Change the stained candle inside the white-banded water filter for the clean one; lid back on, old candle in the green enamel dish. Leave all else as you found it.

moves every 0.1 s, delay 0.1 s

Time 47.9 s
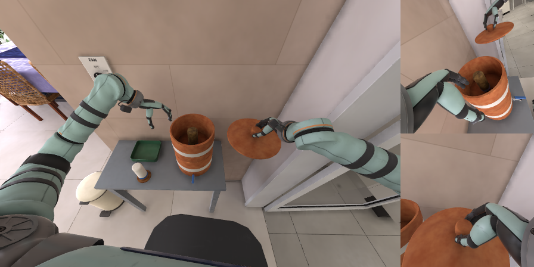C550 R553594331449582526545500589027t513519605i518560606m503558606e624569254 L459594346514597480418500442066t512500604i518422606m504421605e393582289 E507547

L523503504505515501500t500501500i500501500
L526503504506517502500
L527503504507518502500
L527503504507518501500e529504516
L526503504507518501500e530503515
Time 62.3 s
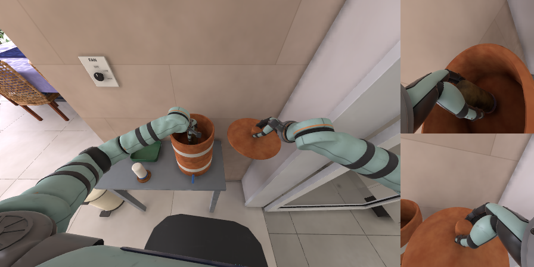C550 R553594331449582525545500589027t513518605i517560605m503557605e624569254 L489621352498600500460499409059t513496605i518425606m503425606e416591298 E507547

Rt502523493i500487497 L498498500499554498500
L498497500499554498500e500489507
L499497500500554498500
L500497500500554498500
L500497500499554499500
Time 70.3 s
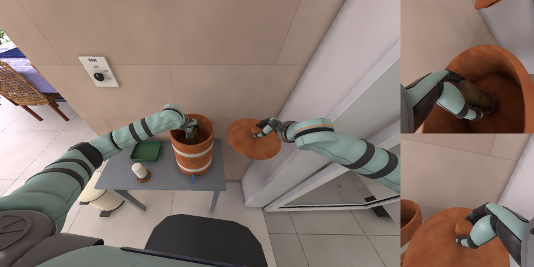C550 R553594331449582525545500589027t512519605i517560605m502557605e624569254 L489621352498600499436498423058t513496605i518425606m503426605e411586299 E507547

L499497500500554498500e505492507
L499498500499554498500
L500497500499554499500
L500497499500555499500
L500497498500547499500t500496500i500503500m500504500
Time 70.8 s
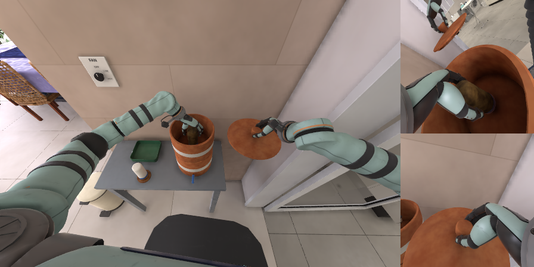C550 R553595331449582525545500589027t512519605i517560605m502557605e624569254 L489621352499600500403499524058t513496605i518425606m503426605e419579306 E507547

L500497498500526499500t500491500i500509500m500510500
Lt500489500i500511500m500512500
Lt500490500i500510500m500505500
L499498498500492500500t500498500i500502500
L499498499500471501500t501480497i499512498m500507498
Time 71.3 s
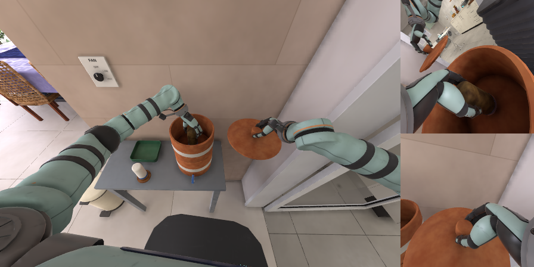C550 R553595331449582525545500589027t512519605i517560605m502557605e624569254 L489621352500600500409500541045t512491605i518433606m503433606e423578308 E507547

L498498499500453501500t504464489i499522494m501513496
Rt504523493m502490496 L498498498500446500500t505457484i499528491m501516495e467509483
L498498498501446499500
L499498498501446499500t505457483i498530490m500519494
L499498498501446499500t505459484i498529491e496508493
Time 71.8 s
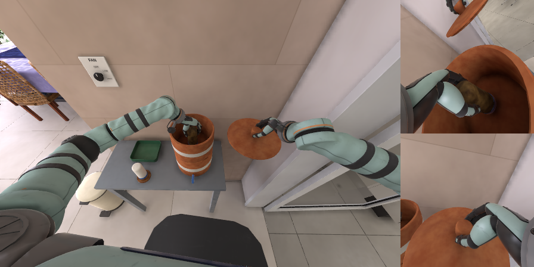C550 R553594331449582525545500589027t512519605i517560605m503557605e624569254 L489620352499600500409499458041t512487605i519434606m504433605e409580302 E507547

L499498498501446499500t504463486i498527492m500517495
L498498498500446500500t503468490i499523494m501514496
L498498498500445500500t503473493i499520496m501513497
L498498498501445500500t502477494i499518496
L498498498501445501500t501478495i499517497m501512498
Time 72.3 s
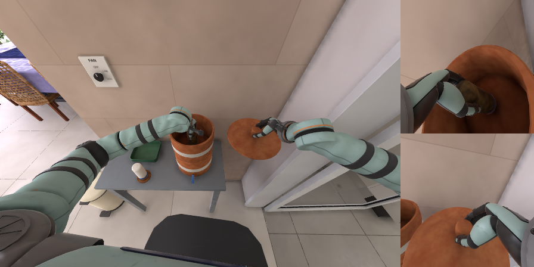C550 R553595331449582525545500589027t512519605i517560605m503557605e623569254 L489621352501600499500499400042t514488605i519433605m503434605e419588301 E507547

L499497497501451501500
L499497497501465501500t499473494i499520496m501512497
L499498497500475501500t500469491i499523494m501514496
L499498497500478501500t501467490i499524494m501515496
L500496498501479501500t501466490e537515487
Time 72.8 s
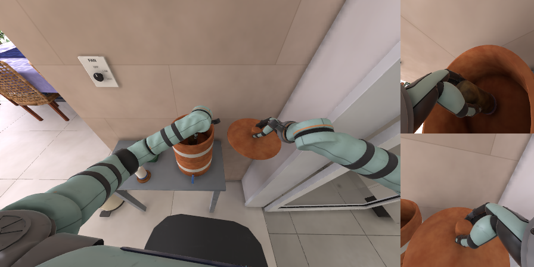C550 R553595331449582525545500589027t512519605i517560605m503557605e623569254 L489620352501600500557499418042t514488605i519434605m503434606e436595299 E507547

L500496497501481501500t500475494i498517496m501510497e552524473
L499498496500488501500t501492499i499505499m500503499e542519475
Lt502500500i500499500m500499500e519506489
Rt505523493 Lt501501500i500499500m500499500
L498497498500505500500t501502500i500499500m500499500
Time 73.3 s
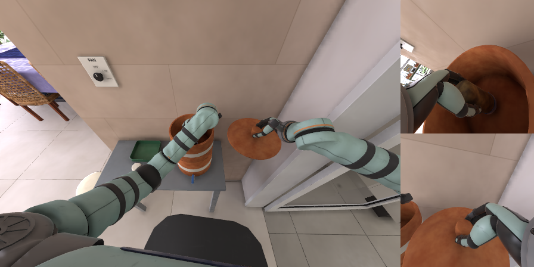C550 R553594331449582525545500589027t512519605i517560605m503557605e623569254 L489620352500600500574500433045t514489605i519431605m503432606e454604289 E507547

L498497499500525500500t500503500i500499500m500499500e462494514
L499498499500544500500t500507500i500495500m500495500
L498499498500553500500t499506500i499493500m500494500
L497499497499555499500t499504500i499496500
L498499498499555499500t499501500i499499500m500498500
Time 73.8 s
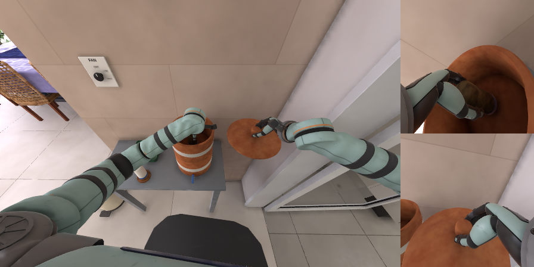C550 R553594331449582525545500589027t514518605i517560605m504557605e624569254 L489620352499600501518501402057t514496605i518425606m503426606e432598297 E507547

L499498498499554499500
Rt502523493 L499497499499555499500
L499498499499555499500t500499500
L498498500500554498500
L498497500500554498500e502489507
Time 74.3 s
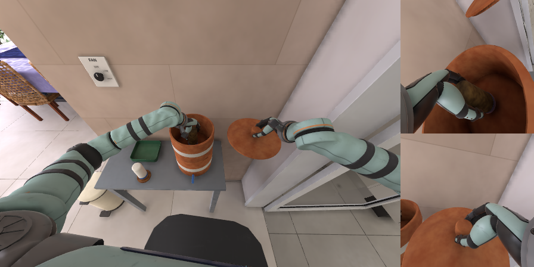C550 R553594331449582526545500589027t513519605i517560605m504557605e624569254 L489621352498600500425499434058t513496605i518425606m503425606e410586299 E507547

L499497500499554499500
L500497499499554499500
L500498499499555499500
L500497499500549499500t500497500i500502500m500503500
L501497498500530499500t500491500i500508500m500509500
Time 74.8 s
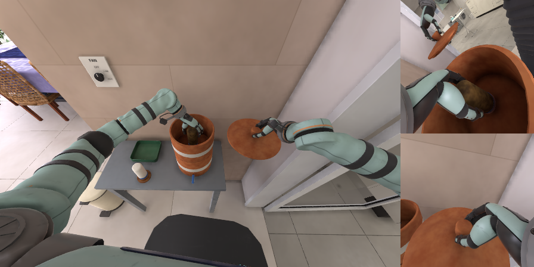C550 R553595331449582525545500589027t513519605i517560605m504557605e624569254 L489621352499600500404499529058t513496605i518425606m503425606e419580305 E507547

Lt500488500i500511500m500512499
L499498498500502500500i500510500m500506499
L498498498500495500500t500502500i500500499m500503500
L498498498500475500500t501484497i500510498m501506498
L499498498500456500500t503467491i499521495m501512497e469514484
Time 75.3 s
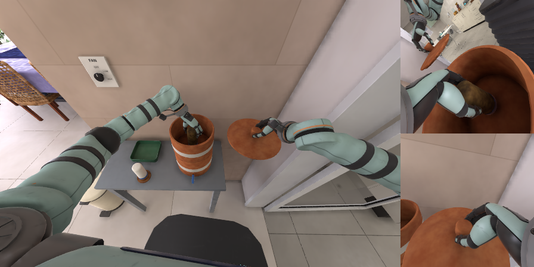C550 R553595331449582525545500589027t513519605i517560605m504557605e624569254 L489621352500600500407500537046t512491605i518432605m503433606e424578308 E507547

L498498498500448500500t505456484i499528492m501516495
L498498498501446500500
L499498498501446499500t505457483i499529491m500518495e482507488
L499498498501446499500
L499498498500446499500t505460485i498528492m501517495
